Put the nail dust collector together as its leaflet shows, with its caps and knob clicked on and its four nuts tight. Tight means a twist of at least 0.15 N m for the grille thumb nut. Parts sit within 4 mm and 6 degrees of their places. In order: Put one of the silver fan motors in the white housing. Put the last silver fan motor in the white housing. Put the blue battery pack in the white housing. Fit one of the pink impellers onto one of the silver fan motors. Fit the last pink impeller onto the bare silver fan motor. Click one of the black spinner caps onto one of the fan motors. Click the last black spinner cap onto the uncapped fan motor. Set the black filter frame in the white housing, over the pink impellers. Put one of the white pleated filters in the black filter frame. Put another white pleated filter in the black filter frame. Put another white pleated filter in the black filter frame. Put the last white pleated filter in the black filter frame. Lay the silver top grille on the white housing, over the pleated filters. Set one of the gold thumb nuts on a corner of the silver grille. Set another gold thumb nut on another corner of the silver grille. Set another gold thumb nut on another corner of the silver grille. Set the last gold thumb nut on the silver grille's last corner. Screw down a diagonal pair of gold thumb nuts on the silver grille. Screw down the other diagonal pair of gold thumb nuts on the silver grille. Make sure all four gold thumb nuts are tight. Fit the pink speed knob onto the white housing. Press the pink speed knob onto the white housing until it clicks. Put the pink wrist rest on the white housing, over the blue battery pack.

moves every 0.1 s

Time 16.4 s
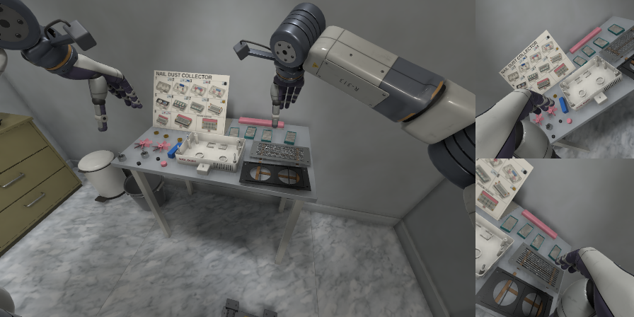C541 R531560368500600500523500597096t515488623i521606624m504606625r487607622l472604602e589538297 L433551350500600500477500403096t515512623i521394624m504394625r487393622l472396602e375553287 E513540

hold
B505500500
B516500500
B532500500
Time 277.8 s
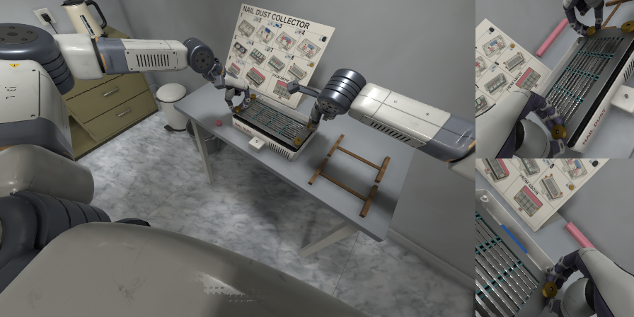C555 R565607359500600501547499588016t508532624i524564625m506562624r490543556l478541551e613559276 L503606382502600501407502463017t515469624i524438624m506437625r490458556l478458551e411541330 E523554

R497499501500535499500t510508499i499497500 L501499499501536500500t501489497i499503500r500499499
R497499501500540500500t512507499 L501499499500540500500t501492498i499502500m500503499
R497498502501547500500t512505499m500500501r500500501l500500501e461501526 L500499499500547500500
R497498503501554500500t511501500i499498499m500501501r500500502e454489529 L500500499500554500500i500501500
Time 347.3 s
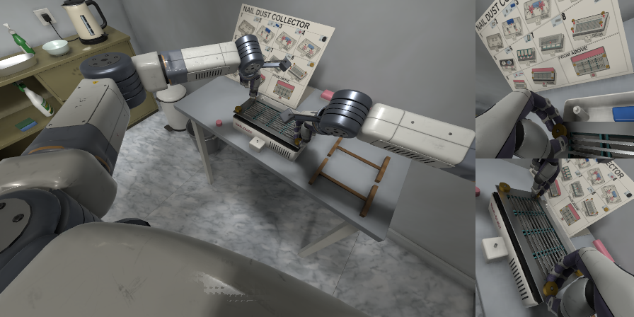C555 R551607342500600500506500600015t511534623i524564625m506564624r490540559l479540554e620557271 L517607399500600500485500401015t518468624i523436625m506439623r490459558l479460553e437556340 E523554

R500500501500532499500t509529487i497483494r500501498l500501498 L501501501500533499500t501468485m499510495r500499498l500499499e481499496
R500500501500524499500t511529487i496482493m499485493 L502501501500526500500
R500500500499513500500t514528487r499501499l500501499 L502501501500514500500t497469486i498515495l500499499
R501500500499505500500 Lt496469485m501509496r499499499l500499499
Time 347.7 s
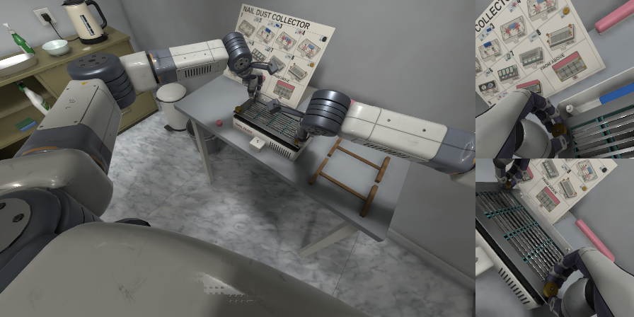C555 R551607342500600500538500592013t508535622i525563625m506563624r490541557l478541552e614558276 L517607399500600500453500411013t521467623i524437625m505441623r490458556l478459551e432556339 E523554

Rt516527488i496484494r500501499l500501499
Lt495469485r500499499
Rt512523491i497487496m499488495r500501499 Lt496473489i498513496m500508497
R502500500500493500500t503510497i499494498m500495498 L503500500500494500500t497488496i499505498m500503498
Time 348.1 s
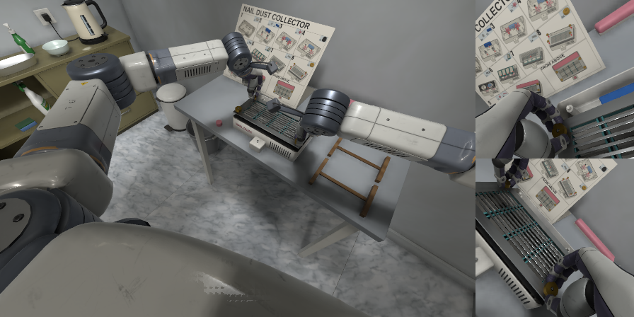C555 R551607342500600500538500592014t513534623i525563625m506563624r490542556l478542551e614558277 L517607399500600500454500411014t521467623i524437625m505440623r490457556l478458551e432556339 E523554

R502499501500483500500t496500500i500501500m500501500r500500501l500500501 L504499500500484500500t500501500i500499500m500499500
R502499501500473500500t496498500i500503500m501502500r500499501e517495484 L504499500501474500500t500503500i500497500m500497500
R502500501500467500500t496496499i500505500m500504500 L504500500501467500500t501504500i500495500m500496500
R501500500500466500500t500491500i500508500m500508500r500499502l500500501 L503500499500467500500t499508500i500492501m500492501r500501502l500502503
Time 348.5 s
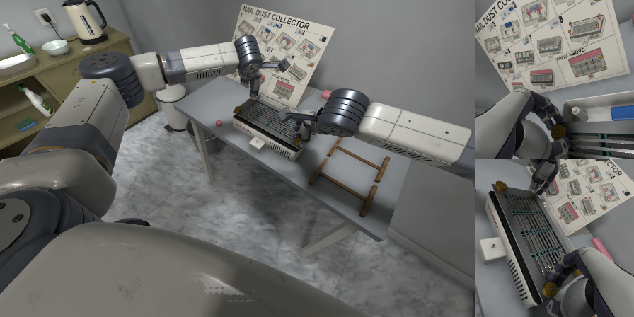C555 R551607342501600500502500600022t509530623i525567625m506567625r490542557l478542552e619557271 L518607399500600501489501401023t521472624i524433625m505436623r490457556l478458551e436556340 E523554

R501501500500470501500t505498501i498499501m500500501r500499509l501497508 L502501500499471500500t494502501i499501501m501495502r500502510l501503509
R500501500500481501500t505503501i498493500m500497500r500499509 L501501500500482500500t495498500m501498501
Rt504504501i499489500m500490500 L500501500500492501500t498482496i499508498m501508498r500501505l501500504
R499501500500498500500t501505500i500494500m500495500 L499501500500498501500t502469489i498513496m500515495r500499498l500499498
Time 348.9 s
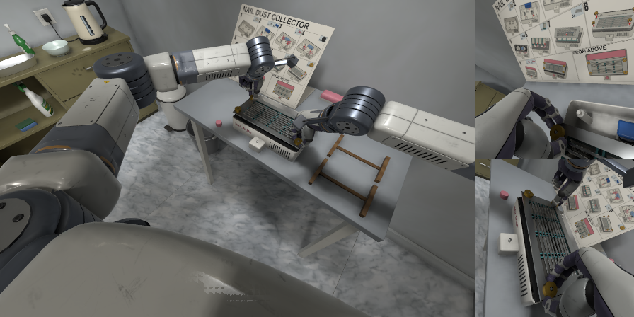C555 R551607342500600500480500598020t514530624i524565626m506565625r490540566l479539559e622557268 L518607399500600500510500401021t516470623i524434625m506434624r490460565l479461559e443557341 E523554

Rt501504500i500500499m500495500 L500501500t503467485i498515494m499516493r500500497l501500497
Rt501503499i499496499m500498499 Lt504469486m499515494r500500497l501500498
Rt502516495i498489497m500492497r500500498l500500498 Li498516494r500500497l500500498
Rt503527489i497482494m499486493r500500497l501500497 Lm500516494l500500498
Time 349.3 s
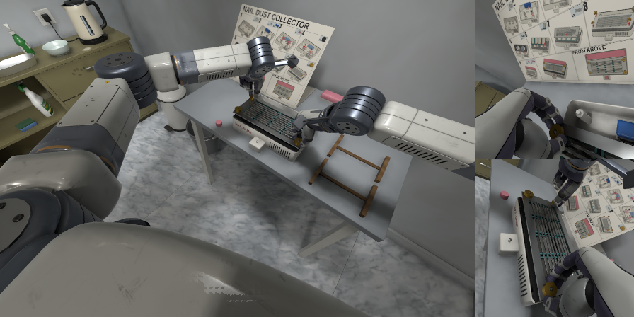C555 R551607343500600500480500598017t515531624i524564626m506563625r490540566l479539559e622557267 L518607398500600500510500401016t516466623i524435625m506436624r490459561l479460556e443557341 E523554

R499501499500501500500t504530487i497481493m499484492 L499500501500501500500t502471487m500516493r500500497l500500498
R499501499500508500500t504529488i497481493m499485493r500500497l501501497 L499500501500508500500i497515495l500499498
R499500499500517500500t505528489r500500497e494498507 L499500501500517500500r499499497l500499498e484496498
R499500500500527500500t505526489i497482494m499486494l500500498 L499500501500527500500t501470486i498510497m499516493l500499498
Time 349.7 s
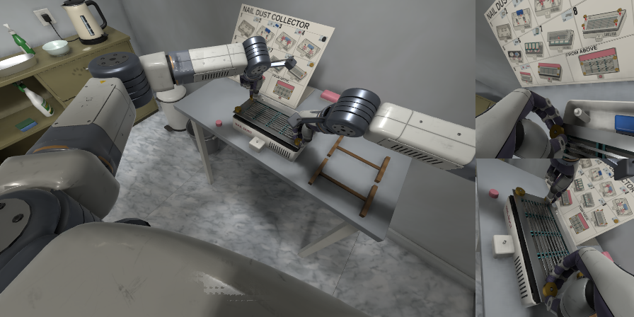C555 R551607342500600501489499599015t512533624i524563626m506562625r490540562l479540555e621557268 L518607398500600500500500400014t518466623i524439624m506436624r490459558l479460553e441556341 E523554

R500500500500534500500t507524490i498484494m499487494r500500497l500500498 L499500501500533500500
R500501499500534500500t508522492i498486496l500500498 L499500501500533499500
R500501500499529499500t510520493i497487496m501490496r500501497l500501498 L500500501500529499500t496471486r500498499l500499499
R500501500499520499500t512517494i496488496m501491496l500501498e487498513 L500500501500520499500
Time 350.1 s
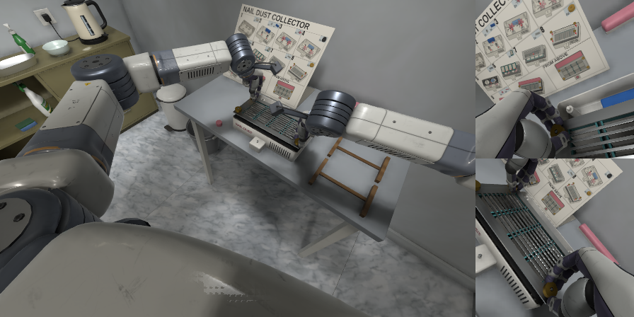C555 R551607342500600500534500594013t508534623i526562626m506561625r490541558l479540553e615558275 L518607398500600500457500410011t523464623i523439624m504438624r490458556l478459551e433557339 E523554

Rt513516495i496489496m501492497r500501498 L501500501t492472486
R501501500t513514496m500492497l500501499
Rt509514496i497490497r499501499l500501499 Lt490472486
Rm500491496
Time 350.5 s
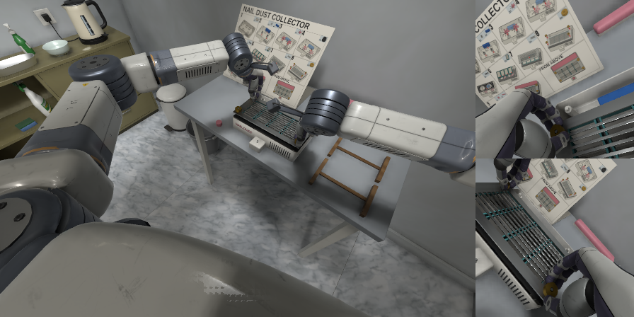C555 R551606342500600500538500592015t514532624i525562626m506562625r490541557l478541551e613557277 L518607398500600500453500412011t523464623i523439624m504438624r490457556l478458551e432557339 E523554

R501501500500497500500t504509498i498494498m500494498r500501500 L501500501500498500500t494483493i499506498m501509496
R501500500500488500500t500502500i499499500m500499500r501500500 L500500502500490500500t499497499i500501500m500502500
R500500500500479500500t499499500i500502500m500502500r501499500l500499501 L500499502500483500500t500502500i500498500m500498500
R500500500500470500500t500497500i500504500m500504500 L500500501500479500500t500503500i500496500m500496500e511495503
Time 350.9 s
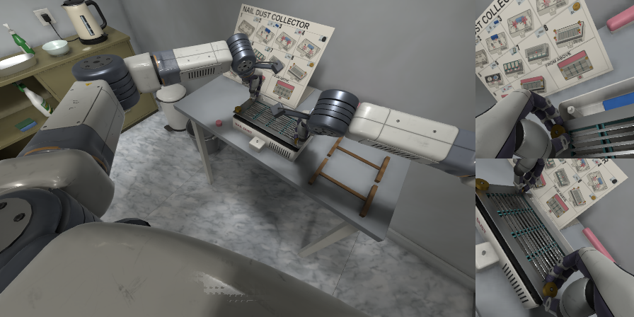C555 R550606342501600500520500598018t514531624i526564626m506564626r491541557l478541551e616557274 L518607399501600500467500406016t523468623i524437624m504437624r490457556l478458551e433557339 E523554

R500501501500466500500t500492499i500508499m500508499r500499502 L500501500500482500500t499508500i500492500m500492500r500501501l500501501
R500501501500468500500t500490499i500510499m500509499l501499504 L500501500500489501500t495510501i500491501m501492501r500501502
R500501500500476501500t501503500i498497500m500499500r499499509l501498508 Lt492504501i500500501m502502501r500503510l501503509
R500500500500487501500t502521496i497487498m500489498r499500506l501499505 Lt493503501i500502501m502503501l501502508
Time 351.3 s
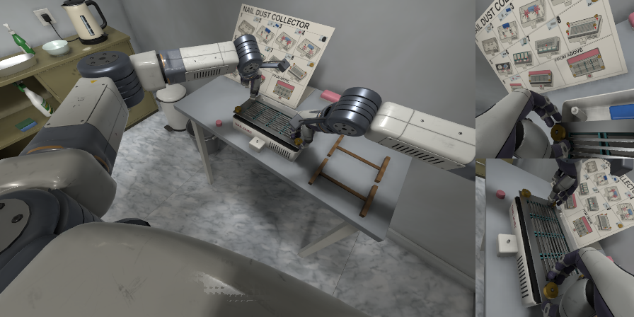C555 R550607342501600500484500599032t514524624i525571625m506571625r491540560l479539556e621557268 L518607399500600500480500402030t519475624i524429625m505430625r490459559l478460554e436556340 E523554

Rt504534489i497479495m500481494r499501501l500501500 L500501500500500500500i500504500m501504500
Rt504534485i498482494m499483493r500500497l501500497 Li500505500m500505500
Rm499486494r500500497l501500498 Lt499498500i500501500m500502499
Rt505529487i497485494m499488495r500500497l500500498 Lt501483496i499507498m500509497r500499498l500500498
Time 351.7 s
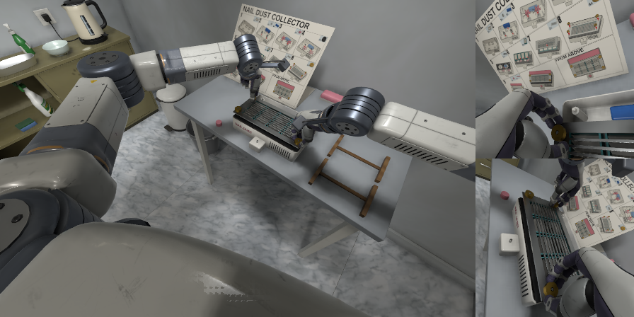C555 R551607342500600500480500598015t514533623i525563625m505563624r490540561l479540556e622557267 L518607399500600500481500402026t516475624i524435625m506433626r490460566l478461560e436556340 E523554

Rt506532485i497483493m500487494l500500498 Lt502470489i498513495m500515493r500500497l501500497
Rr500501497l500500498 Lt503466486i498516495m499519492r500500497
R500500501500504500500i497483494l500501498e499495502 Lt503469487i498514495r500500497l501499497
R500500501500512500500r500501498l500501498e494496507 Li498515495m500516493r500500497
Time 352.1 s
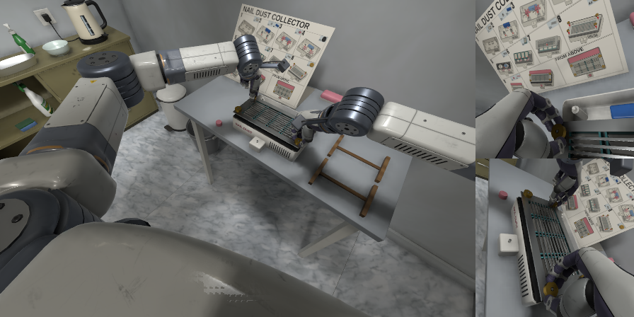C555 R551607342500600500483500599015t514533623i524563625m506563624r490541558l478540553e622557268 L517607399500600500481500402015t515468623i524437624m505439624r490460562l479460556e436556340 E523554

R499500501500522500500 Lt504472489m501510496r500500497l500500498
R499500501500531500500t507531486i497484494m499487494r500501499l500501498 Lt504476491i498512496m501508497r500500497l500500498
R500500501500535500500 Lt503480493i498510497m500507498l500499498
R501500501500532499500t510529487i497486495r499501499 Lt503484495i498508498m500505498r500499497l500499498
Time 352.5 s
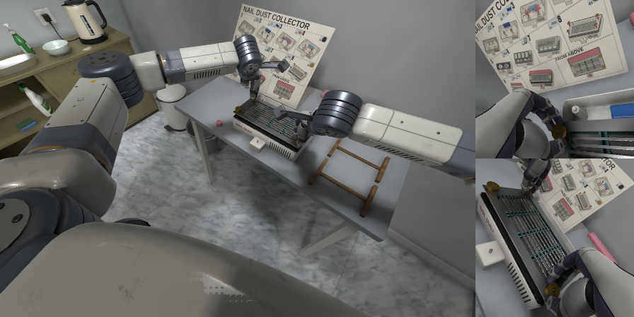C555 R550607342499600500517500598014t513534623i524561624m506565625r490542557l478541551e617558273 L518607399500600500481500402016t515468623i524437625m506438624r490460559l479460553e437556340 E523554

R503500501500524499500 Lt502487496i499507498m500504499l500499498
R503500500499514499500 Lt502489497i499506499m500502499
Lt502490498i499505499r500499499l500499499
Li499506498
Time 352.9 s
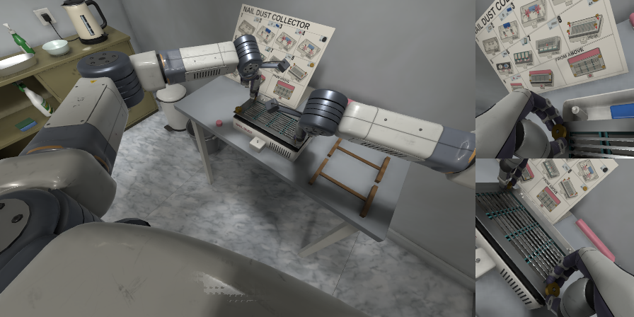C555 R550607342500600500538500592014t512534623i524561625m505565625r489542556l478542551e613558277 L518607399500600500480500402017t515469624i524437625m506438625r490459557l478459551e437556340 E523554

R504500500500501500500t509527488 Lt502490497m500502499r500499499
Lr499499499
hold
R503500500500500500500t509523491i498490496m501487495 Lt502487496i499507498m500503499r500499500
R504500500500493500500t504510497i499496499m500494498e506495495 Lt502484495i499508498m500504499r500499500
R504499500500483500500t500499500i500501500m500501500
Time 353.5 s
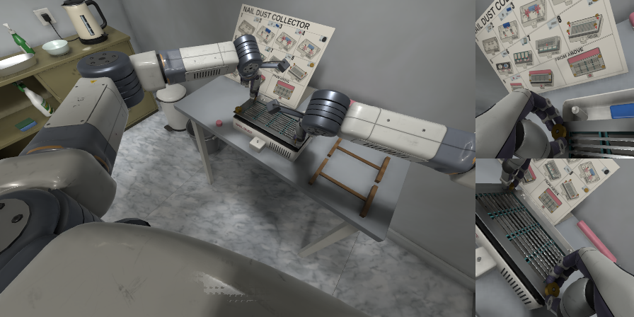C555 R550607342500600500533500594015t513533623i525561625m505566625r489542556l478542551e614558276 L518607399500600500480500402017t515469623i524437625m506438625r490457556l478458551e437556340 E523554

R504499500500473500500t499497500i500503500m499503500 Lt502483495i498510497m500505499
R503500501500467500500t499496500i499504500m500505500 Lt502484495i498509497
R502501500500467500500t500491500i500508500m500508500r500500503l500499503 Lt502485496m501504499
R501501500500471500500t503497501i499503500m502498500r501498510l501497509e514497485 Lt503487496i499508498m501503499
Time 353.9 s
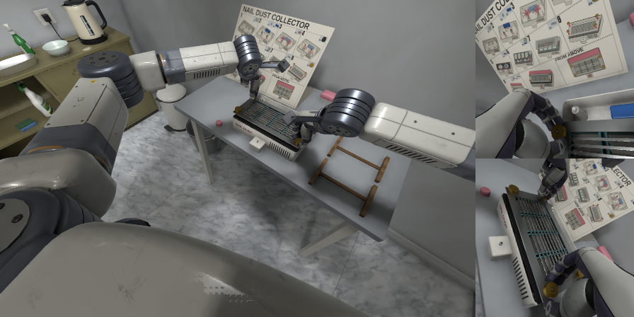C555 R551607342500600500492500600029t512526623i524568625m505572625r490542558l478541552e620557270 L518607399500600500481500402017t515469624i523437625m506438625r490457556l478458551e436556340 E523554

R501501500500481500500t503502500i499500500l501498508 Lt503488497
R501500501500491500500t503519496i499490498m501492498r500499504l501499504 Li499507498m500502499
Rt504530489i498485496m499489495r500500497l500501498 Lt502489497i499506498
Rt504532486i498484495m499487494r500500497l501500497 Lt502490497
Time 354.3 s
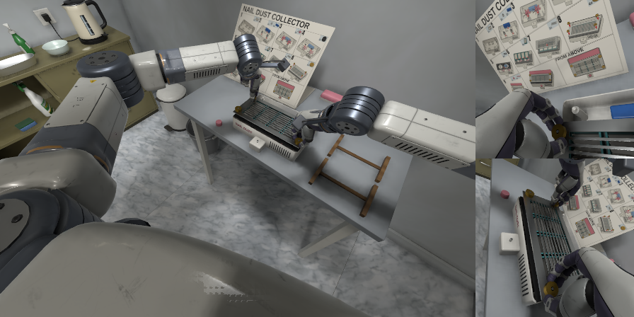C555 R551607342501600500480500598016t515533623i523565624m506564623r490541563l479539557e622556268 L518607399500600500481500402017t515469624i523437625m506438625r490457556l478458551e436556340 E523554

Ri498484495m499489496r500500497l501501497 Lm500501500
R500500501500501501500t505530486i498483494m500489496r500500497l501501498
R500500501500508501500l500500498 Lt503488497i499507498m500502499
R500499501501517500500i497483494r500500497l500500498 Lm500503499
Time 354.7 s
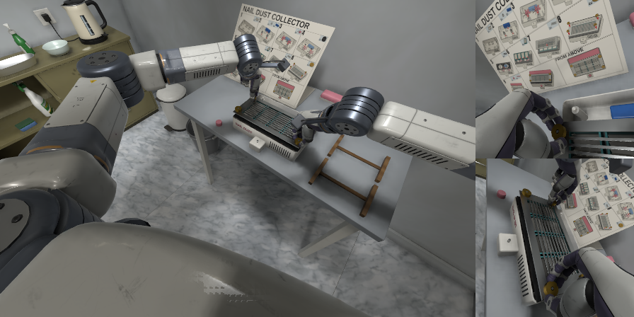C555 R551607342500600500483500599015t514534623i524564625m506564623r490540560l479540554e622556268 L518607399500600500481500402017t515469624i523437625m506437625r490457556l478458551e436556340 E523554

R499499501501527500500t506530486l500500498
R500500501500534500500
R500500501500533500500m499487495r500501498l500501498e480500520
R502500502499529499500
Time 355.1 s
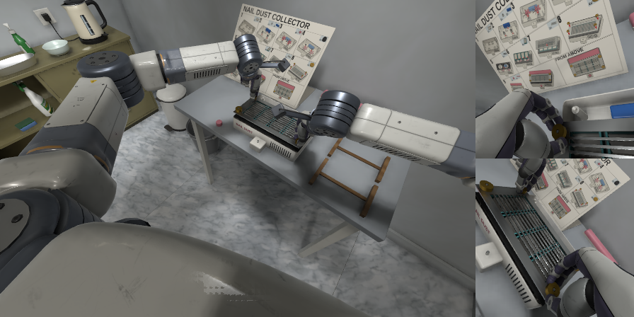C555 R550607342500600501527499596015t512535623i523561624m506567624r490541557l479541552e617558274 L518607399500600500480500402017t516469624i524437625m506438625r490457556l478458551e437556340 E523554

R503500501499519499500
Rt509530486i498487495m499484493r499501499l500501499 Lt502489497m500502500
R503500500500503500500
hold
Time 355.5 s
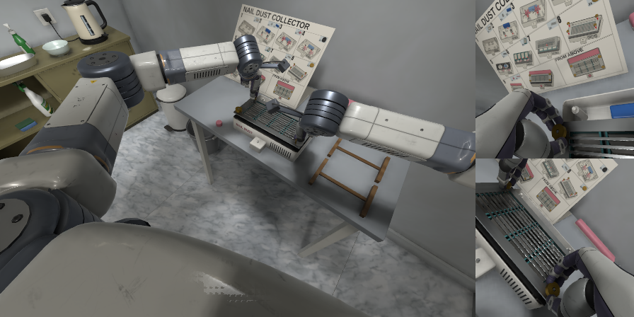C555 R550607342500600500538500592014t511535622i524561624m505566624r490542556l478542551e613558277 L518607399500600500480500402017t516469624i524437625m506438625r490457556l478458551e437556340 E523554

Rt511529486r500501499 Lt502490497
Rt507518493i498492497m500491496r500501500 L501501500t501494499i499504499m500501500
R504498501500497500500t501503499i500499499m500498499r500500501 L502499500t500499500i500501500m500501500
R505494501500493500500t500498500i500502500m500502500r500499500 L502496500t500502500i500498500m500498500
R505489501500487500500t500497500i500504500m500504500 L502491500500499500500t500503500i500496500m500496500
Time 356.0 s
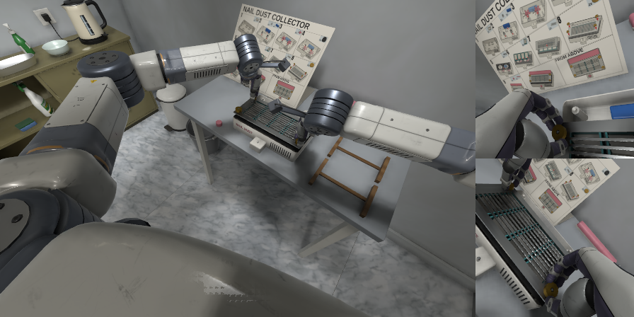C555 R551606342500600500533500594018t512532623i525563624m505567624r490542556l478542551e614558275 L518606398500600500480500402021t515472624i524436625m506436626r490457556l478458551e437556340 E523554

R505486502500480500500t500492500i500506501m500508501r500499501l500499501 L500487498t500506500i500493500m500491500r500501501l500501501
R506488506500474500500t502490501i499507501m500504501r500499502l501497503e517490484 L495486493500498500500t500506500m500492500r500500503l500500503
R511490513500470500500m501501501r500499506l500499504 L488489486t500504500m500495500r500501504l500501504
R518494522500469500500t503496501l500499503 L481494479500498500500r500503504
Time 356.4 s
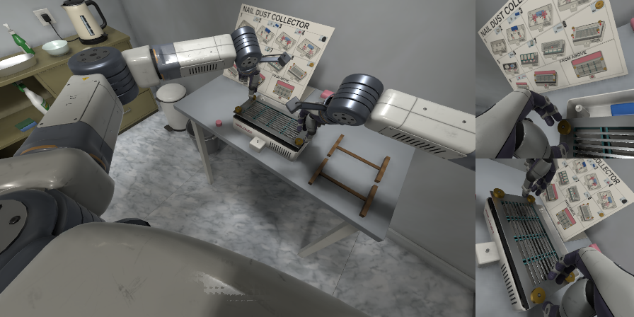C555 R554601346500600500497500600033t513523624i524570625m506572625r490540560l478540554e620554270 L515601395500600500483500402034t515477624i524429625m506428626r490458560l478459554e434554340 E523554

R523498528500469500500i500501500l501500506 L477498473r500502505l501502505
R525500531500469500500i500501500r500500502 L476500470500498500500r500501505l501502503
R524500529500471501500r500500502 L477501472l501501503
R519500523500475501500r500500502 L481501478499499500500r500500502
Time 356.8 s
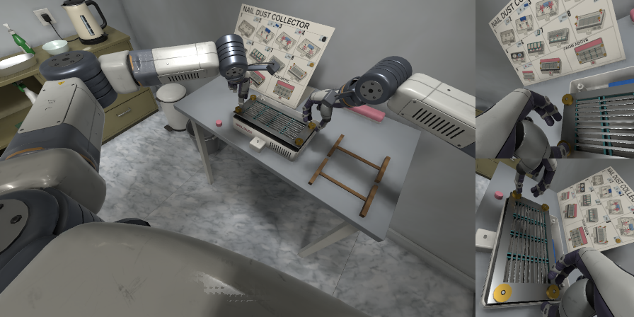C555 R563601357500600499459501591034t515522624i524571625m506572625r490540564l479539559e622555268 L506601384500600501485501401034t515478624i524429625m506428626r490460565l479461559e423554336 E523554

R512500515501482500500r500500502 L488500485499499500500l500500501e488497495
R506500507501490500500r500500502 Lr500500501e495496498
R502500502
L500501500
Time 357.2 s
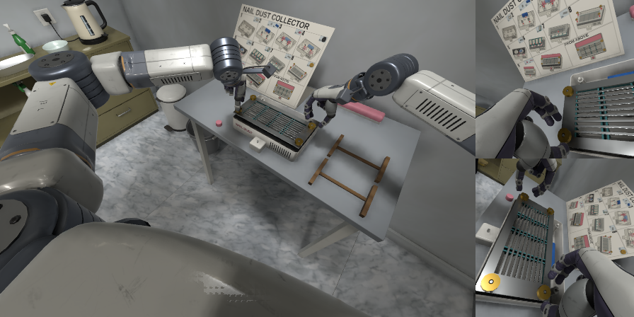C555 R566601360500600500448500585034t515522624i524571625m506572625r490540566l479540559e620557269 L504601381500600500486500401034t515478624i524429625m506428626r490460566l478461559e419553335 E523554

hold
hold
hold
R500504500 L499503500
R499509500 L499507499
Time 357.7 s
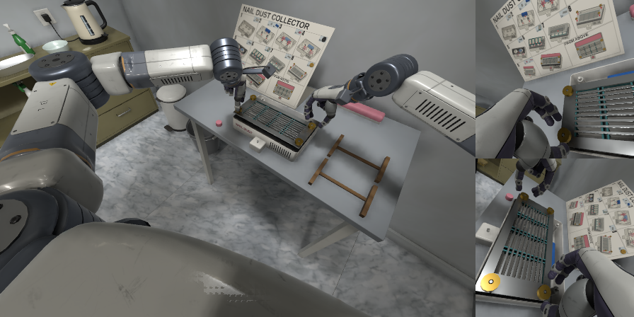C555 R566602360500600500448500585034t515522624i524571625m506572625r490540566l479540559e620557269 L504602381500600500485500401034t515478624i524429625m506428626r490460566l478461559e419554335 E523554

R499513500 L498511499
R499513501 L499512500
R500511501 L499510500
R500508500t500505500i500495500m500494500 L500508500t500495500i500505500m500506500
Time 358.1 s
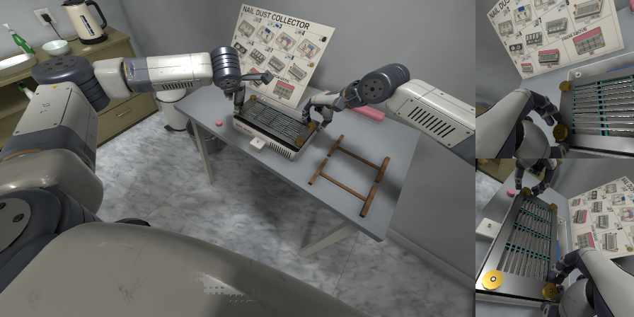C555 R565606360500600500448500585034t515522624i524571625m506571625r490540566l479540559e620559269 L503606381500600500486500401034t515477624i524429625m506428626r490460566l478461559e419555334 E523554

R500505500t500511500i500489500m500488500 Lt500489500i500511500m500512500
Rt500511500i500489500 Lt500494500i500506500m500506499
Rt501507499i499496499m500497499 Lt501492498i499503499m500504498r500500499
Rt502518494i498493497m499493496r500500497l500500498 Lt502482493i498507497m500508495r500500497l501499498
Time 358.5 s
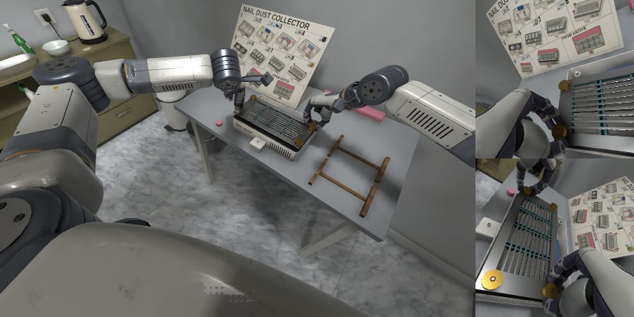C555 R565607360500600500448500585018t515530625i524563626m506563626r490540566l479540559e620560269 L503607381500600500486500401020t515470624i524435625m506436625r490460566l478461559e419556334 E523554

Rt504531487i497488495m499487493 Lt503473489i498513495m500512494
R500501500500501500500t504532485i498485494m499485492r500500497l500500497 L500500500500502500500t502480493i499511496m500509496r500500497l501499497
R500501500500509500500t504532485i498483494m500484492r500500497 L501499501500510500500t503480493i499512496m500510496r500500497
R500500501500519500500m500484493l501501498e502491499 L501499501500519500500l500500498
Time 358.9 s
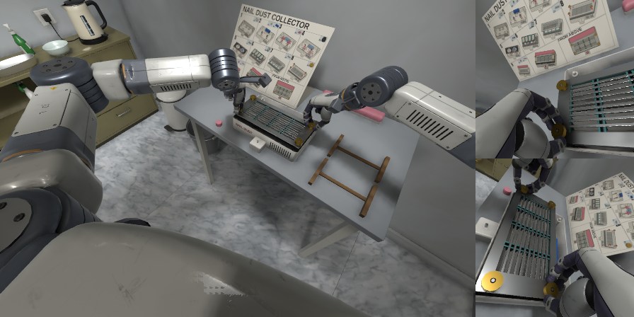C555 R565607360500600500454500589014t514533623i524562624m506562624r490540561l479540556e620560269 L503607381500600500478500403016t515468623i524436625m506438624r490460562l479460556e418556334 E523554

R499500501500529500500r500500497l501501498 L500499501500528500500r500500497l500500498
R500500501500534500500i497485495l500501498 L501499500501534499500t502476490i498513496m499510496l500500498e482495491
R500500501500533500500t508530486i497487495m499484493r500501497l500500498 L501499500500533499500t501473489i498516495m499511496r500499497l500499498
R501501500500527499500t511529488i497489496m499485493l500500498 L501500499500527500500t500470486i497518494m500511495l500499498
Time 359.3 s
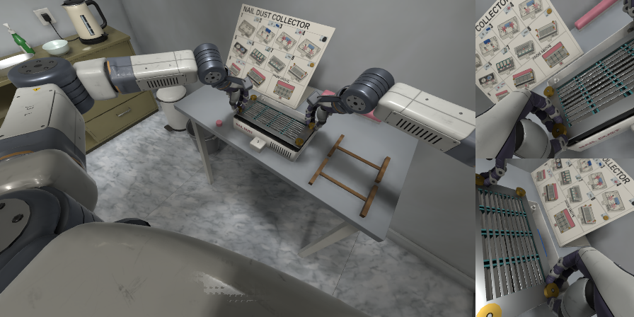C555 R565607360500600500494500600013t508533623i525560624m506562625r490541558l479541553e620556270 L503607381500600500440500420014t520467623i524436625m505440624r490459558l478459553e412555331 E523554

R501501500500517499500t512526490m499486494r500501498l500501498 L501499500500517500500r500499498l500499498
Rt514525490i497491497 L502500499t497471487r500499498l500499498
Rt514524491m500487495r499501499l500501499 Lt495471487m500510495
Rt515523491
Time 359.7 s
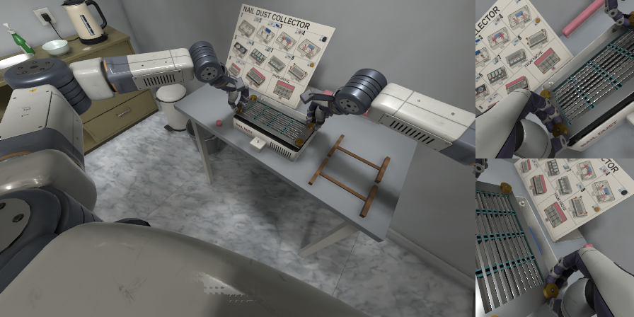C555 R565607360500600500504500600014t508533623i524561624m506562625r490542557l478542552e619556272 L503607381500600500432500427013t521466623i523436625m505441623r490458556l478458551e410555330 E523554

Rt515522492r500501499l500500499 Lt494472487r499498499
R500500500t507512497i499495499m499494498 L502499499t496485495i499509497m501505498r500499500
R501498500499499500500t499500500i500499500m499500500r500499500l500500501 L502497499500498500500t501500500i501500500m501500500r500501500
R501494500499497500500t499498500i500502500m499502500r500499501l500500501 L502493499500495500500t500502500i500498500m500498500
R501489500500493501500t500497500i500504500m500504500 L502488498500491500500t500504500i500496500m500496500
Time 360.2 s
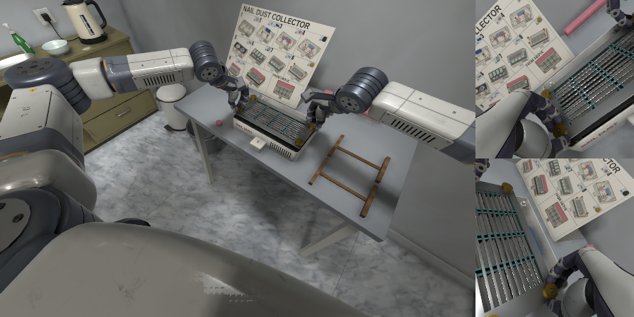C555 R565606360501600499502501600017t507531623i525562625m506564625r490541557l478542552e619556271 L503606381500600500434500425017t522469624i524435625m505439624r490459556l478458551e410554330 E523554

R499485497501490501500t502491500i500509500m500509500r500500502l500500501 L504485501500488500500t498508500i499492500m500491500r500501502l500501501
R495487491500487500500t505491500i500508500m500507500 L506487507500484501500t496508501i500495500m501491501r500501504l501503503
R488492485500486500500t505494501m500504500r500499506l501497504 L512492516499483501500t495506501r500501507l500501504
R481496478500486500500t504498501i499502500r500499504l501499503 L519496524499482501500m501497501l500501503
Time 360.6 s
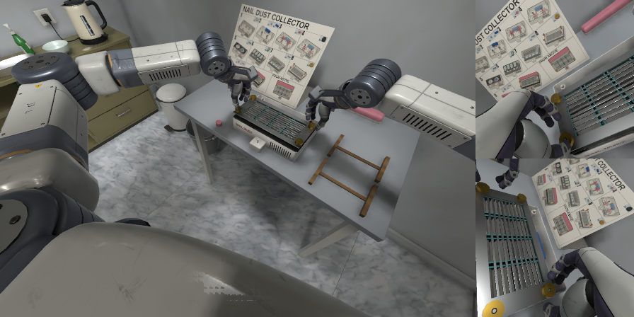C555 R563601357500600500486500599034t512522624i524571625m506571625r490541560l478541554e621554270 L506601384500600500450500414032t518477624i523428625m506430625r490460560l478460554e415553333 E523554

R477499472500486500500l501497504e507497492 L524499529500482500500t497501500l500500502
R476500469500485500500t502500500r500500502l501499503 L526500530501482500500r500500502l500500503
R479500472500486500500 L522500527501483500500r500500502
R483500479499489500500r500500502 L516500521500486500500l501500502
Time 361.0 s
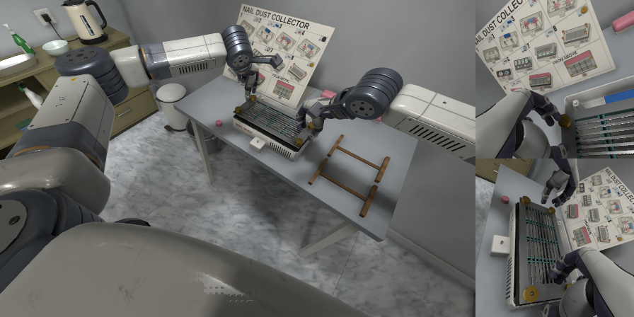C555 R555601347501600501469500595035t514522624i524571625m506571625r490540563l479538558e623554266 L514601394500600500469500405034t515477624i523429625m506429625r490460564l478460557e430553339 E523554

R489500487499493500500r500500502l500500501 L510500513500490500500r500500502l501501502e520495505
Rr500500502l500500501 L505500506l501500501e509495502
R498500498500499501500 Ll500500501e504499501
Ll500500501
